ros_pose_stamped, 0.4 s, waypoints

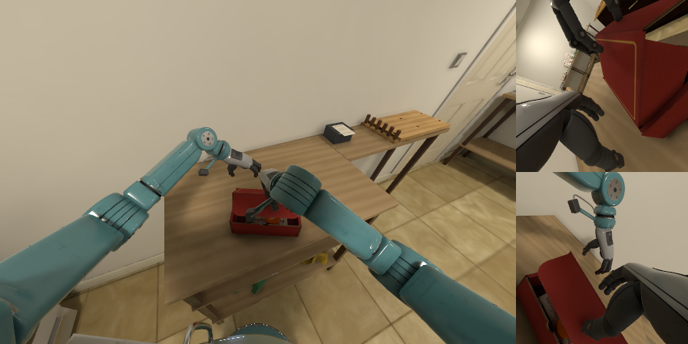R 450 -3 175, 16 -5 -99, 94 32 14, 62, tips 15 9 124, 21 86 125, 4 85 125. L 597 100 117, 31 0 -95, -9 100 -3, 74, tips 15 -2 124, 21 -91 125, 4 -91 125. Base. Camera 126 7 582, 72 6 -69, 8 -100 0
right_pose: {position: {x: 0.4497, y: -0.0029, z: 0.1752}, orientation: {x: 0.581, y: 0.809, z: 0.028, w: 0.081}}
right_gripper: {position: 0.0617}
right_thumb: {thumb_x: 0.0149, thumb_y: 0.0087, thumb_z: 0.1242}
right_index: {index_x: 0.0214, index_y: 0.0855, index_z: 0.1253}
right_middle: {middle_x: 0.0042, middle_y: 0.0854, middle_z: 0.1250}
left_pose: {position: {x: 0.5974, y: 0.0995, z: 0.1168}, orientation: {x: -0.047, y: 0.987, z: -0.009, w: 0.155}}
left_gripper: {position: 0.0736}
left_thumb: {thumb_x: 0.0150, thumb_y: -0.0024, thumb_z: 0.1243}
left_index: {index_x: 0.0208, index_y: -0.0908, index_z: 0.1253}
left_middle: {middle_x: 0.0040, middle_y: -0.0910, middle_z: 0.1252}
base: {forward: 0.0000, left: 0.0000, turn_left: 0.000}

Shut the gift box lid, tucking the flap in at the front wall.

right_pose: {position: {x: 0.4504, y: -0.0033, z: 0.1742}, orientation: {x: 0.580, y: 0.810, z: 0.029, w: 0.081}}
right_gripper: {position: 0.0605}
right_thumb: {thumb_x: 0.0139, thumb_y: 0.0098, thumb_z: 0.1242}
right_index: {index_x: 0.0214, index_y: 0.0857, index_z: 0.1253}
right_middle: {middle_x: 0.0042, middle_y: 0.0856, middle_z: 0.1250}
left_pose: {position: {x: 0.5908, y: 0.0596, z: 0.0717}, orientation: {x: -0.050, y: 0.987, z: -0.009, w: 0.154}}
left_index: {index_x: 0.0208, index_y: -0.0910, index_z: 0.1253}
left_middle: {middle_x: 0.0041, middle_y: -0.0916, middle_z: 0.1251}
base: {forward: 0.0000, left: -0.0001, turn_left: 0.000}
